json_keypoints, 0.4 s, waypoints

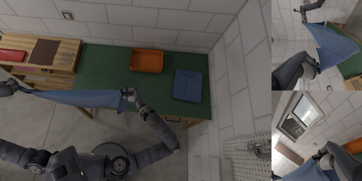R 438 -207 1561, 16 97 -18, 99 -17 0, 0, tips 11 45 122, 21 46 124, 3 51 127, -13 47 122, -27 49 110. L 434 341 1571, 71 7 -71, -9 100 0, 0, tips 16 -43 124, 22 -53 127, 4 -47 125, -13 -47 121, -27 -49 110. Base. Camera 145 -303 2361, 36 2 -93, 7 -100 0
{"right": {"points": [418.2, -323.0, 1582.4, 427.9, -205.0, 1560.9, 447.6, -208.3, 1560.9], "thumb": [10.7, 44.7, 122.5], "index": [21.4, 46.3, 124.3], "middle": [3.1, 50.9, 127.0], "ring": [-12.8, 47.1, 122.1], "little": [-27.1, 49.1, 109.5]}, "left": {"points": [349.0, 333.4, 1656.0, 432.9, 351.2, 1571.4, 434.7, 331.3, 1571.3], "thumb": [16.1, -42.8, 123.5], "index": [22.0, -53.4, 126.6], "middle": [3.7, -46.9, 125.4], "ring": [-12.9, -47.0, 121.5], "little": [-27.1, -48.8, 109.6]}, "base": [0.0, 0.0, 0.000]}

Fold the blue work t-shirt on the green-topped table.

{"right": {"points": [419.2, -323.3, 1582.3, 428.8, -205.2, 1560.7, 448.8, -208.5, 1560.8], "thumb": [21.4, 82.4, 98.0], "index": [17.2, 23.5, 111.1], "middle": [5.8, 34.4, 118.0], "ring": [-12.8, 47.4, 122.0], "little": [-27.5, 49.5, 109.5]}, "left": {"points": [350.1, 333.3, 1656.2, 434.0, 351.1, 1571.7, 435.8, 331.2, 1571.6], "thumb": [22.1, -82.8, 97.1], "index": [17.9, -22.9, 110.9], "middle": [5.5, -34.3, 117.4]}, "base": [-80.5, -0.1, 0.001]}
